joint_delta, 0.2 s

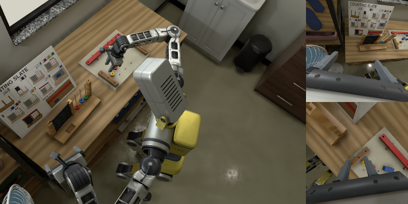R joints 108 79 -103 120 -87 74 1, 409 -304 964, 26 17 -95, 64 -77 4, 41. L joints 80 75 -31 113 -75 97 7, 397 302 1186, 52 -38 -77, -58 -81 0, 110. Torso joints 377. Base. Camera 177 506 2232, -5 -47 -88, -95 -25 18

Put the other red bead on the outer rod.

R467603489517467448474500 L500500500500499500500500 B500500500
